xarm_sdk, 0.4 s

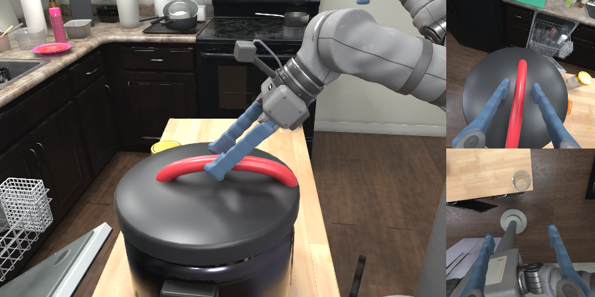R 340 -240 1340, 0 0 -100, -10 -100 0, 124. L 782 427 1213, 68 -8 -73, -11 -99 0, 50. Camera 803 997 1543, -4 -88 -48, -100 7 -3
right.set_servo_cartesian([339.8, -240.2, 1340.0, -180.0, 0.0, -5.6])
right.set_gripper_position(850)
left.set_servo_cartesian([781.7, 426.8, 1212.6, 179.8, -43.3, -6.4])
left.set_gripper_position(341)

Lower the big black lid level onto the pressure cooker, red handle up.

right.set_servo_cartesian([339.6, -240.0, 1339.8, -180.0, 0.0, -5.6])
left.set_servo_cartesian([711.9, 423.6, 1258.4, 180.0, -43.4, -6.4])
left.set_gripper_position(615)
